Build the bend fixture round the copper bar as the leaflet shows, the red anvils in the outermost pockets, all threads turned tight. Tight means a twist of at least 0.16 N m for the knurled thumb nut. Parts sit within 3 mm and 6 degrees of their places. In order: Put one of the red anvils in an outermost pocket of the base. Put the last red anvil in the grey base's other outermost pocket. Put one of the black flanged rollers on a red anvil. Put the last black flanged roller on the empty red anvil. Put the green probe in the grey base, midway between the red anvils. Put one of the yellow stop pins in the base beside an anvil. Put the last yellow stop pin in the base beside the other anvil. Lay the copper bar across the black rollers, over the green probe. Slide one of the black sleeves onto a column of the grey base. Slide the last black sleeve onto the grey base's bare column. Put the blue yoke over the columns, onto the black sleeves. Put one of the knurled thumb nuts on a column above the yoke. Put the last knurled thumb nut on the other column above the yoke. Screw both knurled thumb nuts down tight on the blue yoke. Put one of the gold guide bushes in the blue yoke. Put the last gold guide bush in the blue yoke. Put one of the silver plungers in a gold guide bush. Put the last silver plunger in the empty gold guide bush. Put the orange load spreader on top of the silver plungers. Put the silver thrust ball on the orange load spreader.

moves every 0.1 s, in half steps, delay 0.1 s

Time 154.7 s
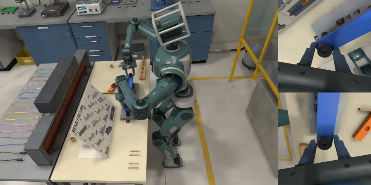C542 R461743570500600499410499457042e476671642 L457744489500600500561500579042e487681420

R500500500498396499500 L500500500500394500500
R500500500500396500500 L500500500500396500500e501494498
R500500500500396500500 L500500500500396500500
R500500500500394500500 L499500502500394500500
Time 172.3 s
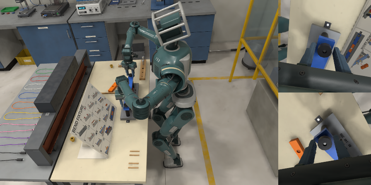C542 R461743570500600499587500450042e475678644 L457744489500600501400500498040e487680420

R500500500500500500460 L500500500500500500460
R500500500500500500467
hold
hold
R500500500500508500500 L500500500500508500500e499492504
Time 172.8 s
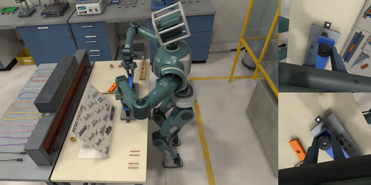C542 R461743570500600499587500450029e475678644 L457744489500600501400500498029e487680420

R500500500500544500500 L500500500500544500500e500496500
R500500500500584500500 L500500500500584500500
R499500502500602500500e503490500 L500500500500602500500
R499500502500604500500 L500500500500604500500e499498504
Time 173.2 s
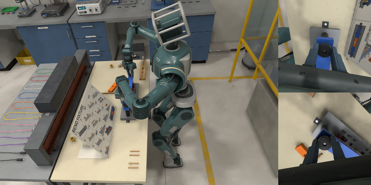C542 R461743570500600499558499419029e475677644 L457744489500600501408500539029e487680420

R499500502502606501500 L500500500500604500500
R499500502502606501500e499488494 L500500500500604500500
R499500502500606500500 L500500500500606500500
R499500502503604500500e499486494 L500500500500606500500
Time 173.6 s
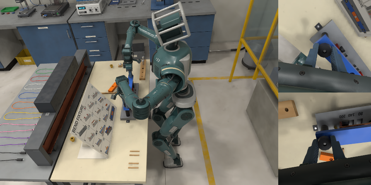C542 R461743570500600498482498402029e476675643 L457744489500600501463499593029e487680420

R499500502503604500500 L500500500500606500500
R499500502501606498500e501486496 L500500500500606500500
R497500503501606498500 L500500500500606500500
R497500503503606500500 L500500500500604500500e500500500
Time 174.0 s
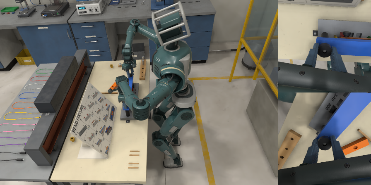C542 R461743570500600498418499443029e476672643 L457744489500600501541500591029e487682420

R499500504503606500500 L500500500500604500500
R500500503501604498500e504484495 L500500500500606500500
R500500503501606498500 L500500500500606500500
R500500503503606497500 L500500500500606500500e500500500
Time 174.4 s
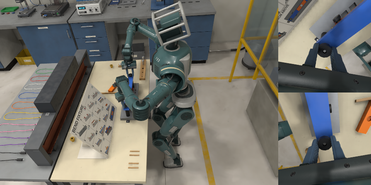C542 R461743570500600498402500519029e477669642 L457745489500600501594500534029e487682420

R500500503503606497500 L500500500500606500500
R500500503501604498500 L500500500500604500500
R500500503501604498500e504484495 L500500500500604500500e502498501
R500500503501606498500 L500500500500606500500
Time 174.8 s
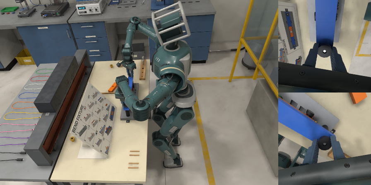C542 R461744570500600498445501584029e477666641 L457745489500600501590500457029e487682420

R500500503501606498500 L500500500500606500500
R500500503500606497500e505482494 L500500500500606500500
R500500503500604497500 L500500500500604500500
R500500503501604498500 L500500500500604500500e501498498
